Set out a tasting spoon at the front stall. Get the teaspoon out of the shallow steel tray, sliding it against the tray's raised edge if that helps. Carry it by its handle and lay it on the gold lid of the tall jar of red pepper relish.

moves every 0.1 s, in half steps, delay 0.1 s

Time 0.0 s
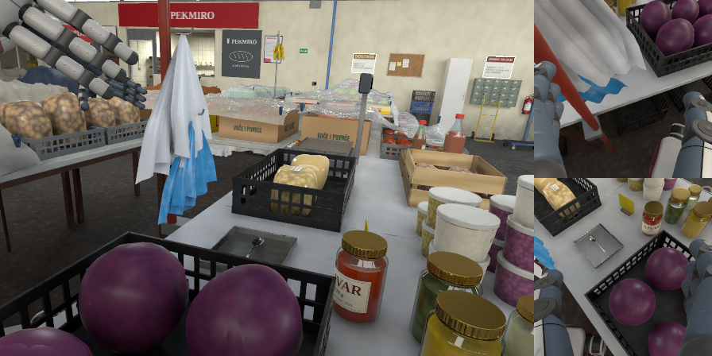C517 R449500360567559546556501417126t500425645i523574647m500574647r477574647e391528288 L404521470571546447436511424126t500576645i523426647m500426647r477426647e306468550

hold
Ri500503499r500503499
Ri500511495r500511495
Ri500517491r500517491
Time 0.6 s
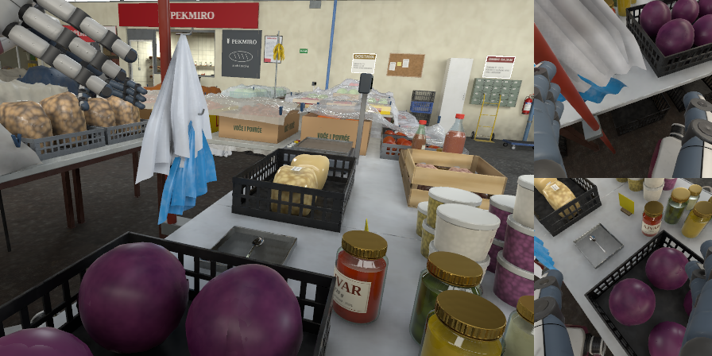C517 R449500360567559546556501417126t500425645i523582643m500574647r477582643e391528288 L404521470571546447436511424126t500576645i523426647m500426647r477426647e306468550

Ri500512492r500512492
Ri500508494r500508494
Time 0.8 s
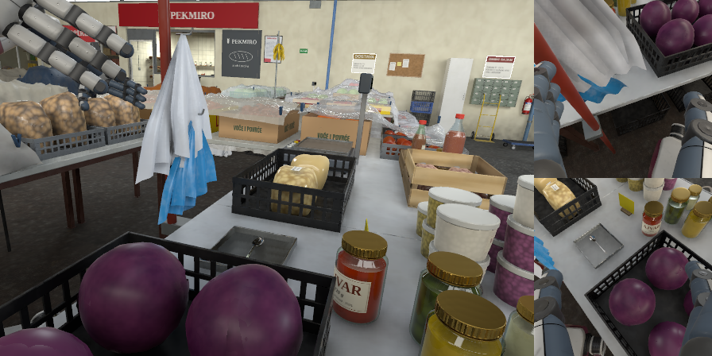C517 R449500360567559546556501417126t500424645i523597634m500574647r477597634e391528288 L404521470571546447436511424126t500576645i523426647m500426647r477426647e306468550

hold
Rt500501500m500499500
R506506510498498500500t500509500m500491500
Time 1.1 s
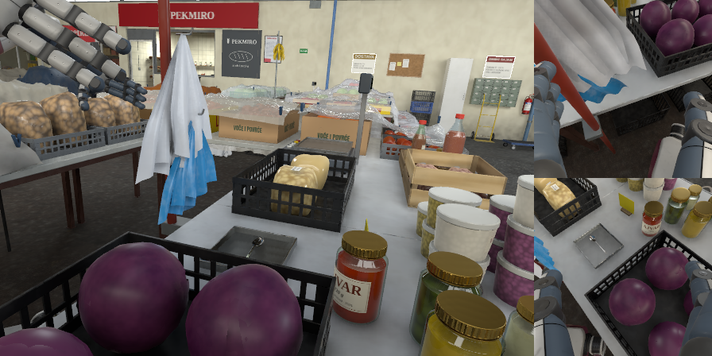C517 R449500360567559546556501417126t500424645i523602630m500574647r477602630e391528288 L404521470571546447436511424126t500576645i523426647m500426647r477426647e306468550

R517518527494496500500t500512500m500488500e496474490
R530532545490492502500t500511500m500489500e497450482
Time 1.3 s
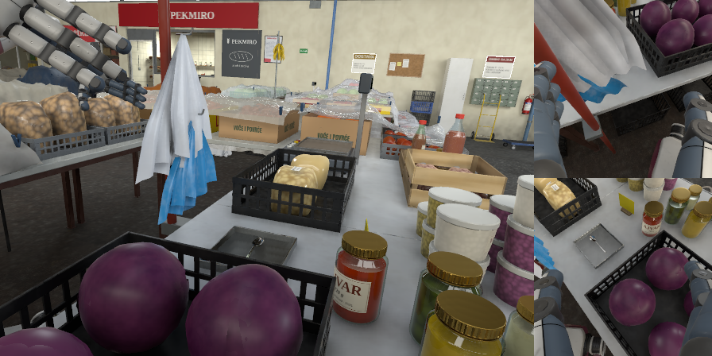C517 R449500361567559546556501417126t500425645i523602629m500573647r477602629e391528288 L404521470571546447436511424126t500576645i523426647m500426647r477426647e306468550

R539546564488486501500t500509499m500490499e511432488
R546556576486484501500t500508499m500489499
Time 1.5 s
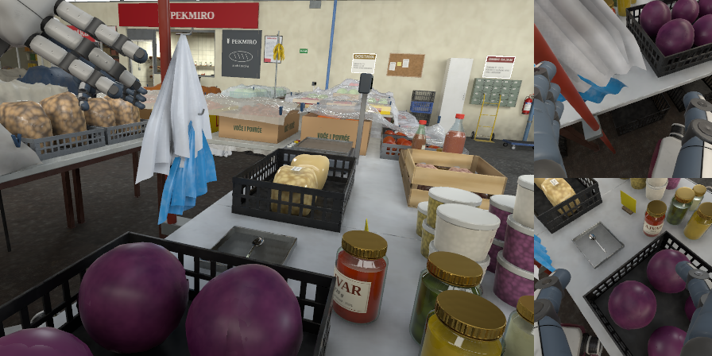C517 R451503364566560545557499418113t500433646i523602629m500564647r477602629e390523286 L404521470571546447436511424126t500576645i523426647m500426647r477426647e306468550

R548560578486484501500t500507500m500489500
R546562576486486501500t500506500m500488500
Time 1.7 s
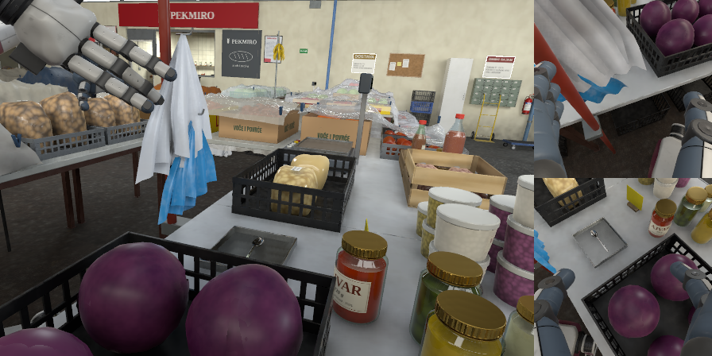C517 R457510374562564546563494422099t500439645i523602629m500556647r477602629e393515285 L404521470571546447436511424126t500576645i523426647m500426647r477426647e306468550

R545564574484486501500t500507500m500487495
R545566572484484501500t500508500m500488492
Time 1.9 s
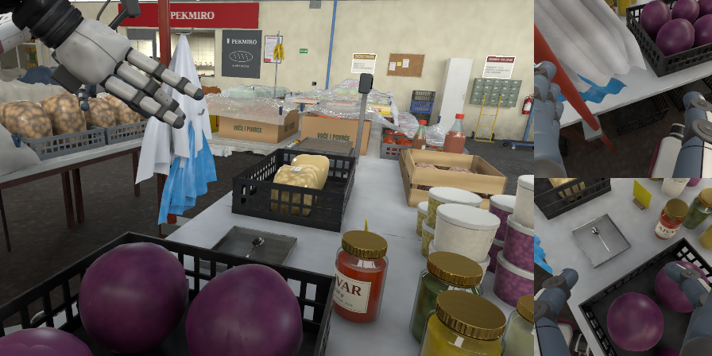C517 R461515380560566546566492425092t500442645i523602629m500551647r477602629e399507287 L404521470571546447436511424126t500576645i523426647m500426647r477426647e306468550

R545570572484484501500t500509500m500487485
R543572570486484501500t500509499m500489488
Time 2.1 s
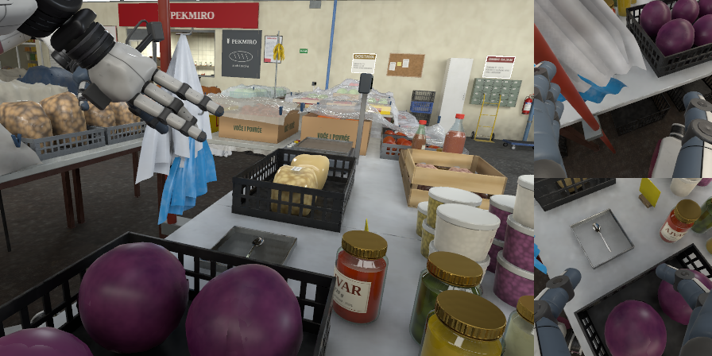C517 R466523389556570544571487431076t500446645i523602629m500540643r477602629e406498290 L404521470572546447436511424126t500576645i523426647m500426647r477426647e306468550

R541574568486484501500t500509495m500490492
R541576564486486501500t500509492m500490497
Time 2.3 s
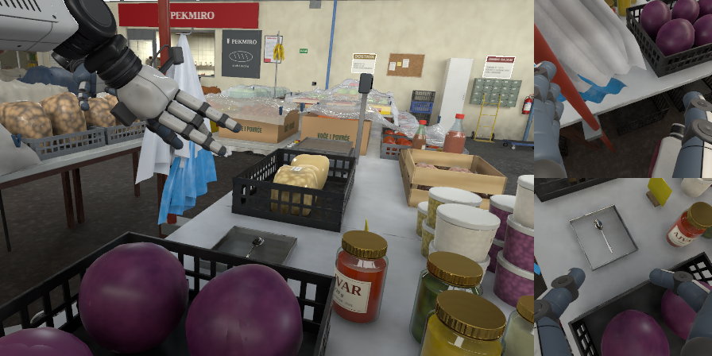C517 R470529395554572544574484435067t500450645i523602629m500534636r477602629e413490296 L404521470572546447436511424126t500576645i523426647m500426647r477426647e306468550

R539578562484486501500t500509489m500489499
R537582562484484501500t500513487m500493500
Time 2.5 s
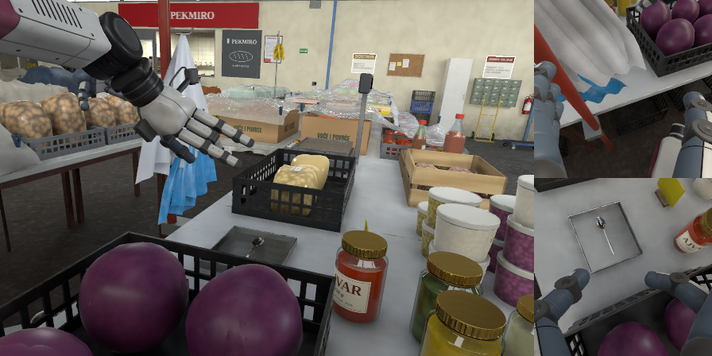C517 R474537402551575543578482440056t500455643i523602629m500529631r477602629e420484304 L404521470572546447436511424126t500576645i523426647m500426647r477426647e306468550

R535584560486484501500t500511490m500495500
R535586556486484501500t500509494m500496500
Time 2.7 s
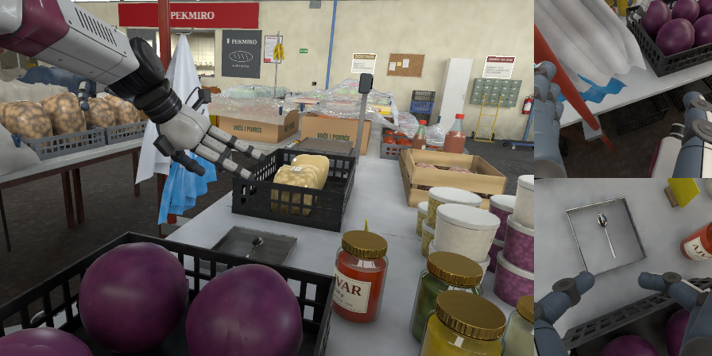C517 R479548410547578540582478447039t500464635i523602629m500521631r477602629e427481314 L404521470572546447436511424126t500576645i523426647m500426647r477426647e306468550

R534588552484484501500t500506498
R532590550484486501500t500505500
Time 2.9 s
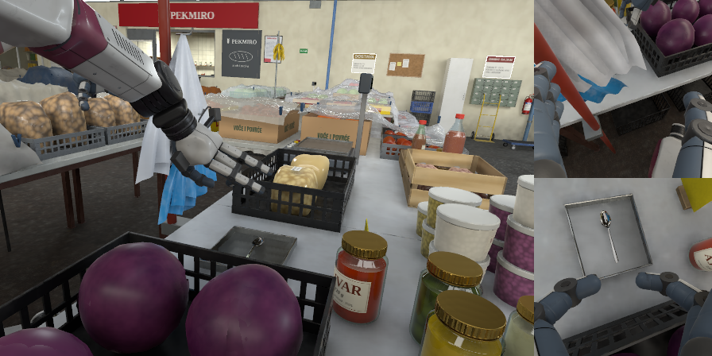C517 R482557416544581539585476453031t500470628i523602629m500519631r477602629e433480323 L404521470572546447436511424126t500576645i523426647m500426647r477426647e306468550

R530592547486486499500t500507501
R526588541486486499500
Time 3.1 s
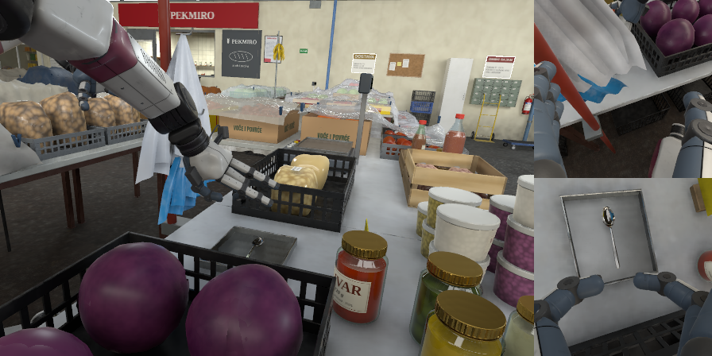C517 R485564420542583537587475458028t500472628i523602629m500518631r477602629e438481333 L404521470571546447436511424126t500576645i523426647m500426647r477426647e306468550

R520578533488488501500t500505500e525534569
R515560525490490502500t500504500e517534553
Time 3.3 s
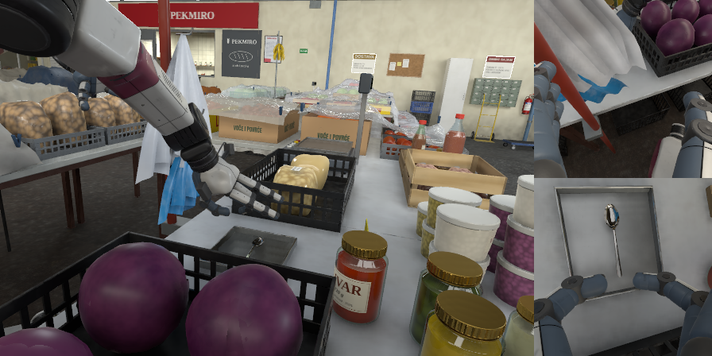C517 R488576425540585534589472465023t500477629i523602629m500517630r477602629e442484343 L404521470571546447436511424126t500576645i523426647m500426647r477426647e306468550

R511546519494492500500t500500499m500497499e510522537
R508528510496496498500t500504498i500498502m500492496r500498502e507516526
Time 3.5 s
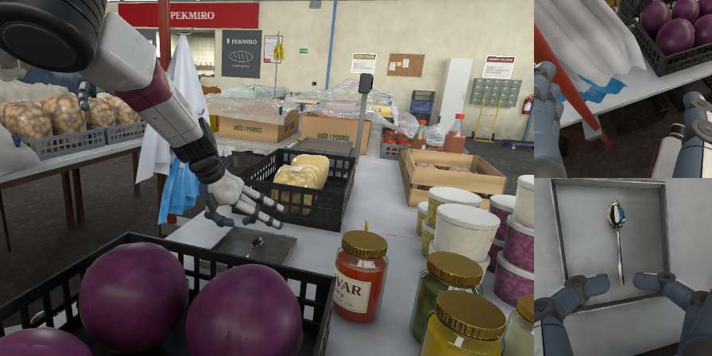C517 R490583428538587532591472469021t500479629i523602629m500517630r477602629e444487348 L404521470571546447436511424126t500576645i523426647m500426647r477426647e306468550

Rt500501499i500499500m500497499r500499500
R500502500500500500500t500505498i500498502m500494497r500498502
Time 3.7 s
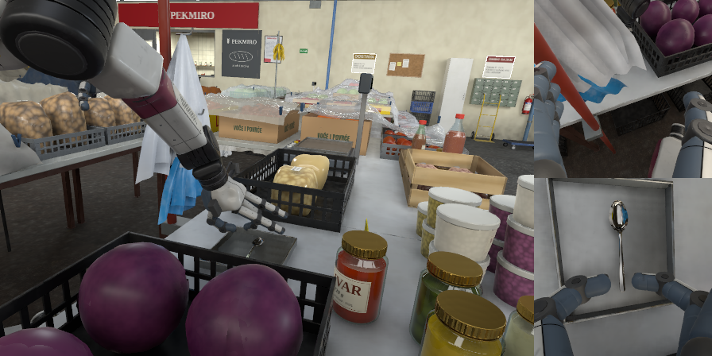C517 R491586430538587531591471472017t500479628i523602630m500515629r477602630e444489352 L404521470571546447436511424126t500576645i523426647m500426647r477426647e306468550

Rt500501501i500502498m500505502r500502498
hold
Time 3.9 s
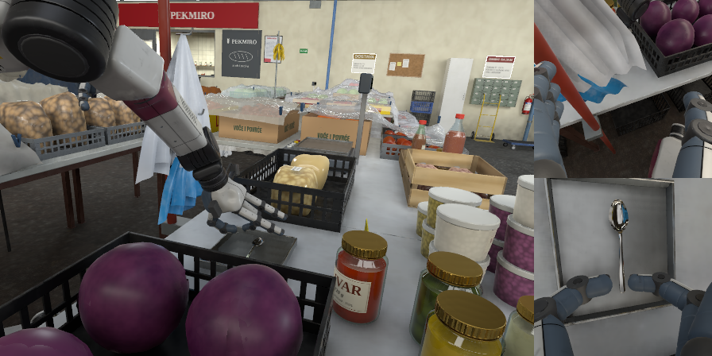C517 R491586430538587531591471472013t500481628i523600632m500512628r477600632e444489352 L404521470571546447436511424126t500576645i523426647m500426647r477426647e305468550

hold
R506510496496502506500t500498501m500504502
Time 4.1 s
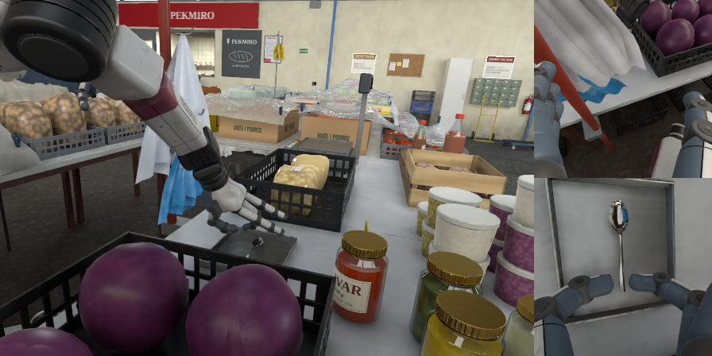C517 R491586430538587531591471472015t500482628i523600631m500514629r477600631e444489352 L404521470571546447436511424126t500576645i523426647m500426647r477426647e306468550

R514526493487504511500m500503501
R520540491481504517500
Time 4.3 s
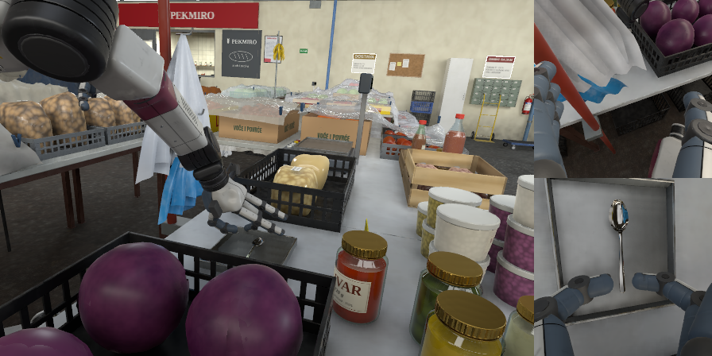C517 R491587430537587531591471472017t500482629i523601631m500516630r477601631e445489352 L404521470571546447436511424126t500576645i523426647m500426647r477426647e306468550

R520548493479506523500
R514548495481506523500t500499500
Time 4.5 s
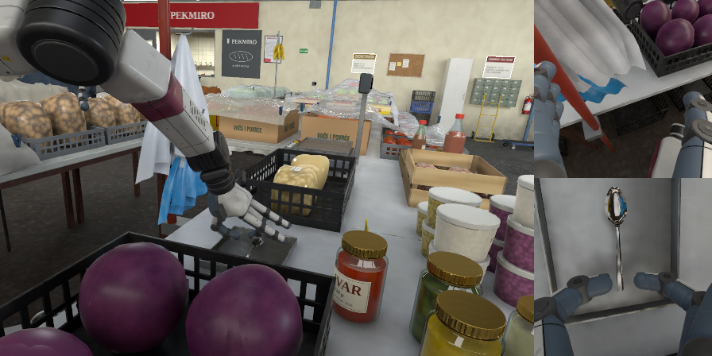C517 R493591428532592524593475472020t500480629i523601631m500518631r477601631e445491357 L404521470571546447436511424126t500576645i523426647m500426647r477426647e306468550

R508542496483506519500
R504534498489504512500
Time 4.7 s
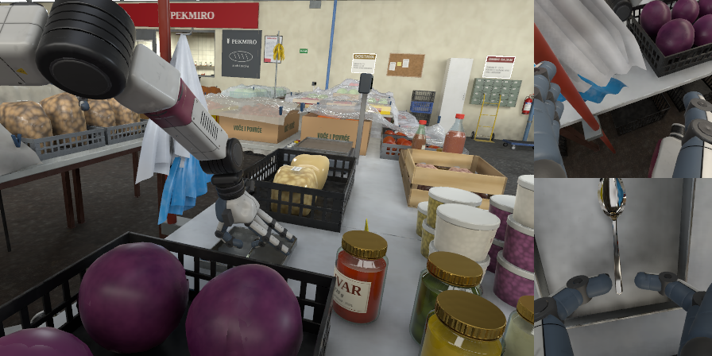C517 R495597427523596516594482471021t500480629i523601631m500519631r477601631e446496363 L404521470571546447436511424126t500576645i523426647m500426647r477426647e306468550

R502526500
R500520500498500500500
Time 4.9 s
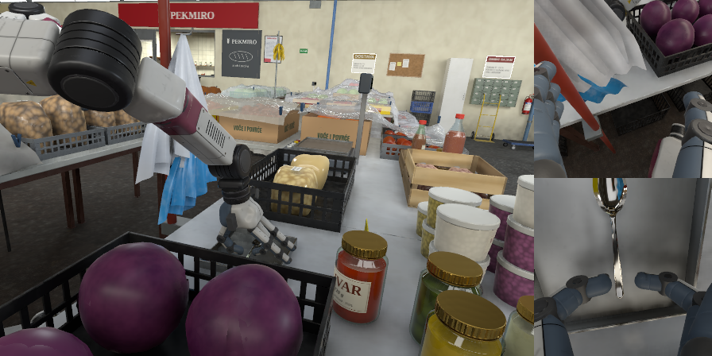C517 R495600427519598511594485470021t500480629i523601631m500519631r477601631e446500366 L404521470571546447436511424126t500576645i523426647m500426647r477426647e306468550

R500516500
R500512500
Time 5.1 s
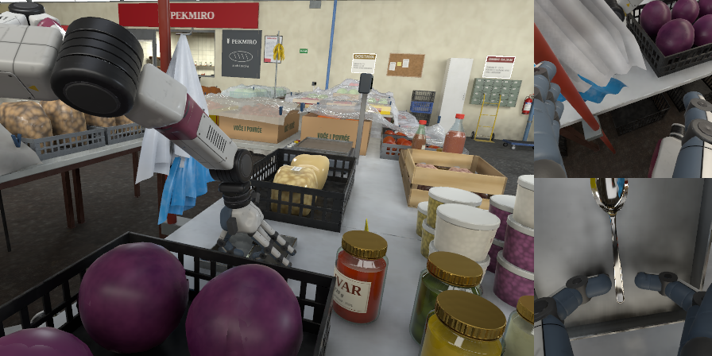C517 R495602427518598511594485470021t500480629i523601631m500519631r477601631e446501367 L404521470571546447436511424126t500576645i523426647m500426647r477426647e305468550

hold
hold
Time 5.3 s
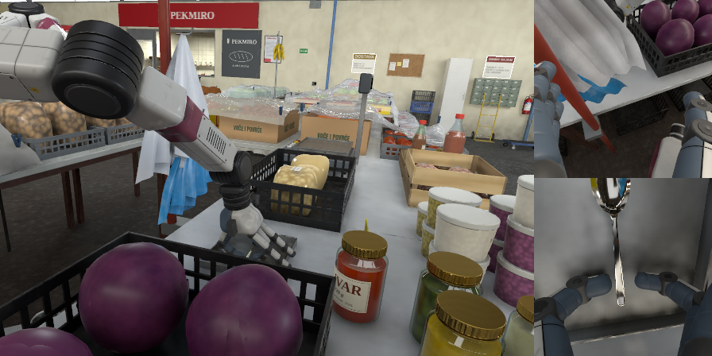C517 R495603427519598511594485471021t500480628i523601631m500519631r477601631e446502368 L404521470571546447436511424126t500576645i523426647m500426647r477426647e306468550

Rt500500501i500502498m500499500r500502498
Rt500504501m500495500
hold
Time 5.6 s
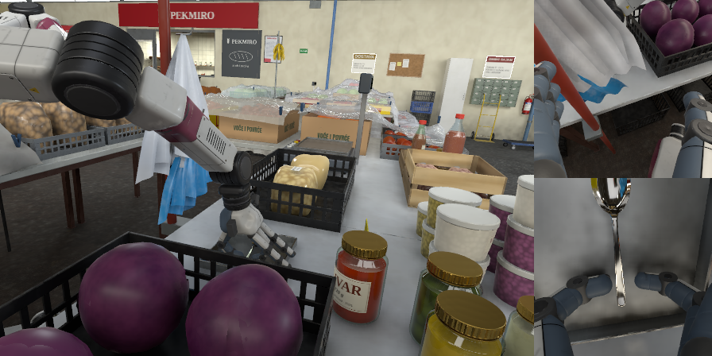C517 R495604427519598511594485471020t500481628i523601631m500519631r477601631e446502368 L404521470571546447436511424126t500576645i523426647m500426647r477426647e306468550

Rm500495500
Rt500503501m500495500
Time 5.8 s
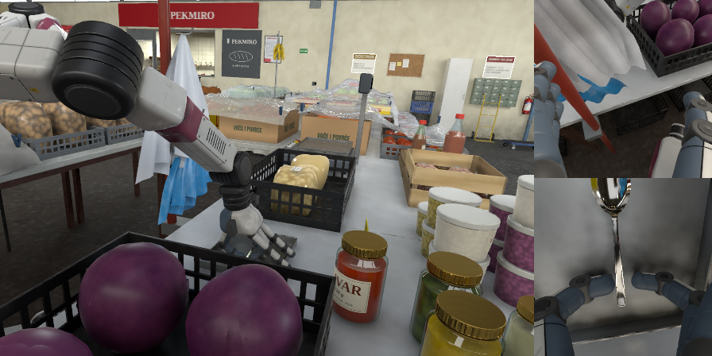C517 R495604427519598511594485471014t500484628i523600631m500515631r477600631e446502368 L404521470571546447436511424126t500576645i523426647m500426647r477426647e306468550

Rm500495500
Rt500502501m500495500
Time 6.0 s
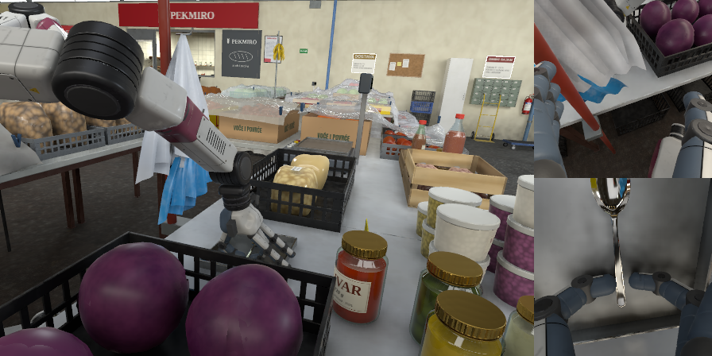C517 R495604427519598511594485471011t500485628i523600631m500513631r477600631e446502368 L404521470571546447436511424126t500576645i523426647m500426647r477426647e306468550

Rt500503501m500495500
Rt500503501m500495500
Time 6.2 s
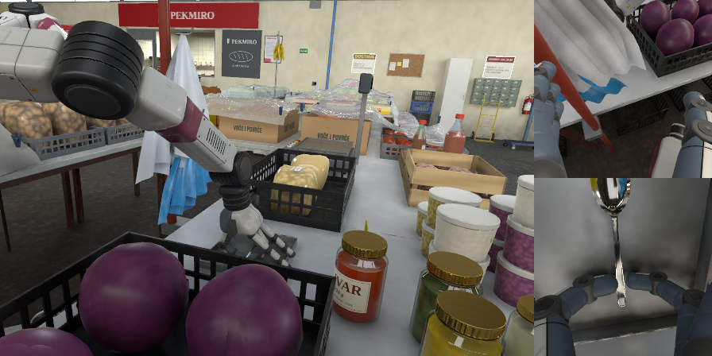C517 R495604427519598511594485471006t500486628i523600631m500510631r477600631e446502368 L404521470571546447436511424126t500576645i523426647m500426647r477426647e306468550

Rt500503501m500495500
Rt500499500m500498498
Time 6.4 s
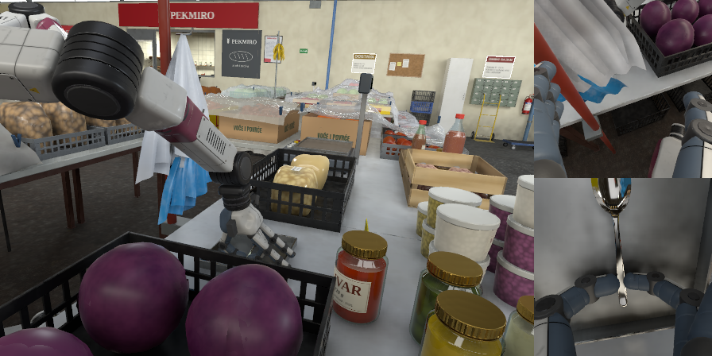C517 R495604427519598511594485471003t500488628i523600631m500508631r477600631e446502368 L404521470571546447436511424126t500576645i523426647m500426647r477426647e306468550

Rt500501499i500500499m500495496r500500499
Ri500497503m500494496r500497503
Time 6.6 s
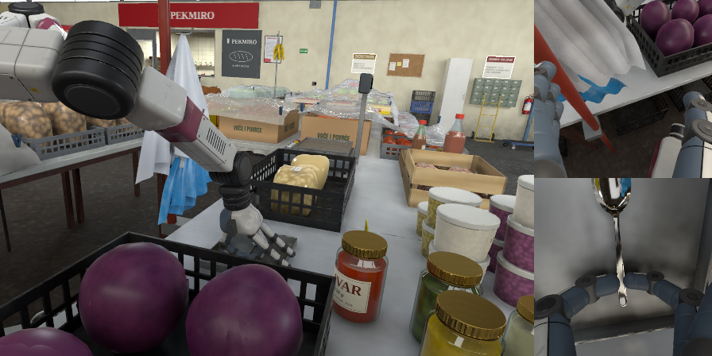C517 R495604427519598511594485471002t500488629i523600631m500508632r477600631e446502368 L404521470571546447436511424126t500576645i523426647m500426647r477426647e306468550

R500500500t500502499i500495504r500495504
R500494500i500495504r500495504
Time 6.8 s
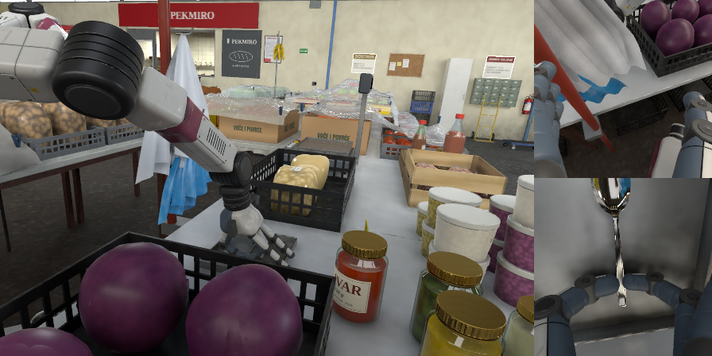C517 R495604427519598511594485471002t500487628i523597634m500507630r477597634e446502368 L404521470571546447436511424126t500576645i523426647m500426647r477426647e306468550

R500486500i500496503
R500480500t500503499i500496503r500496503
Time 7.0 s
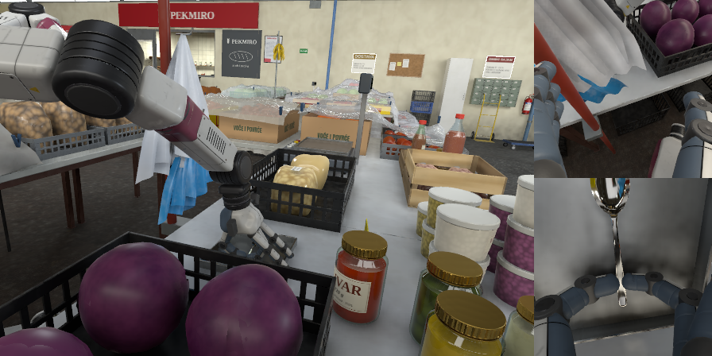C517 R495603427519598510594485471001t500487628i523595636m500507630r477595636e446502368 L404521470571546447436511424126t500576645i523426647m500426647r477426647e306468550

R500476500
R500472500t500502499i500499500m500497498r500499501
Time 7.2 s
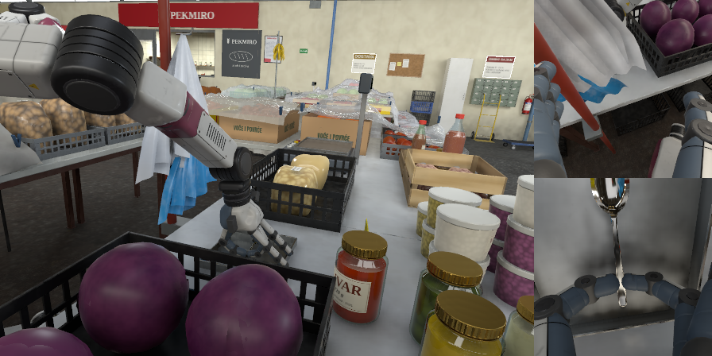C517 R495601427519598510594485471001t500487628i523592638m500507630r477593637e446500367 L404521470571546447436511424126t500576645i523426647m500426647r477426647e306468550

R500470500i500502499m500497499r500502499
R500470500r500503498
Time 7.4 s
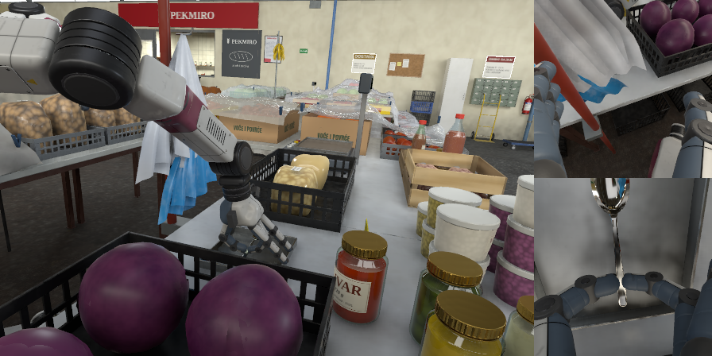C517 R495598427519598511594485471001t500487628i523591638m500507631r477592638e446498366 L404521470571546447436511424126t500576645i523426647m500426647r477426647e306468550

R500478500i500499500
Ri500500499r500502498
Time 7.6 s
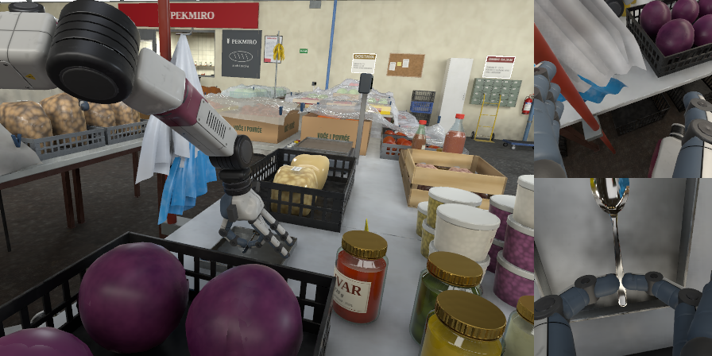C517 R495595427519598511594485471001t500487628i523593637m500507631r477594637e446496365 L404521470571546447436511424126t500576645i523426647m500426647r477426647e306468550

hold
Ri500499500
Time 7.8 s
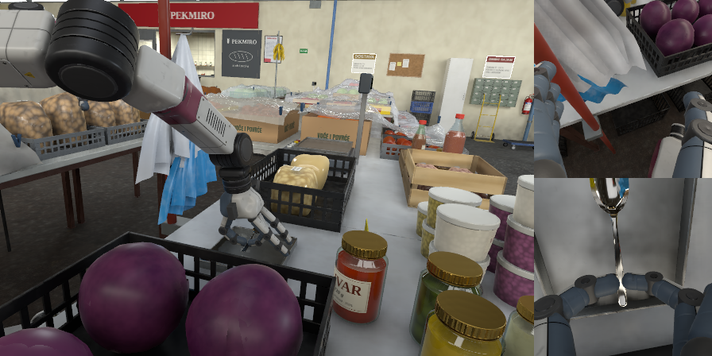C517 R495594427519598511594485471001t500487628i523591638m500507631r477595636e446496365 L404521470571546447436511424126t500576645i523426647m500426647r477426647e306468550

hold
R500486498500504500500
